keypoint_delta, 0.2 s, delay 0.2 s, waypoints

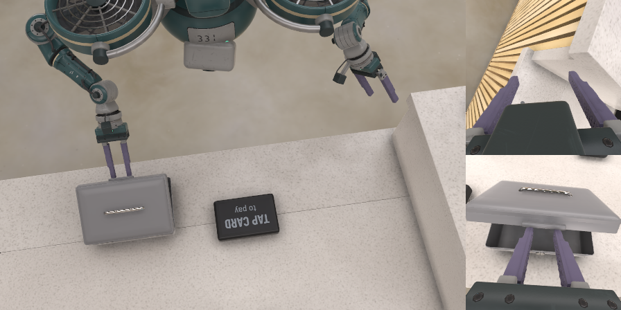R -345 1164 456, 10 66 -74, -99 0 -13, 32. L 391 1125 672, 55 78 -30, 52 -60 -60, 80. Camera 1302, -3 92 40, 100 3 0

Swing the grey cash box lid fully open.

R506451459500495495500494495 L501499500499502500497501499
